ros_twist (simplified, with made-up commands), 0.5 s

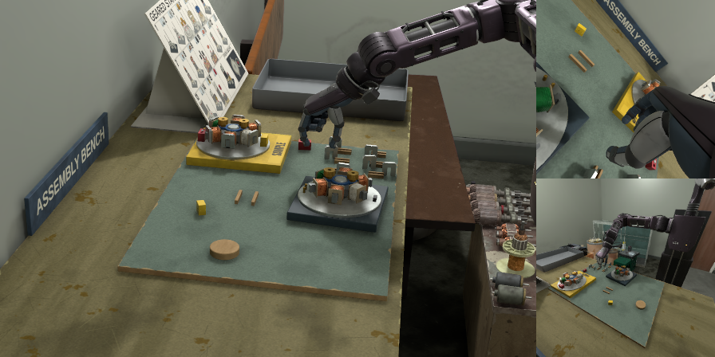R 477 -390 84, 1 -8 -100, 100 8 0, 22, tips 13 15 104, 13 63 105, 5 36 62, -8 34 55, -18 33 50. Base. Camera 245 1136 734, 19 -88 -43, -97 -22 3

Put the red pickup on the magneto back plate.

twist: {linear: {x: 0.083, y: -0.208, z: -0.035}, angular: {x: 0.14, y: 0.02, z: 0.14}}
gripper: {position: 0.022}
thumb: {thumb_x: 0.000, thumb_y: 0.000, thumb_z: 0.000}
index: {index_x: 0.000, index_y: 0.000, index_z: 0.000}
middle: {middle_x: 0.000, middle_y: 0.000, middle_z: 0.000}
ring: {ring_x: 0.000, ring_y: 0.000, ring_z: 0.000}
little: {little_x: 0.000, little_y: 0.000, little_z: 0.000}
cmd_vel: {linear: {x: 0.000, y: 0.000}, angular: {z: 0.000}}
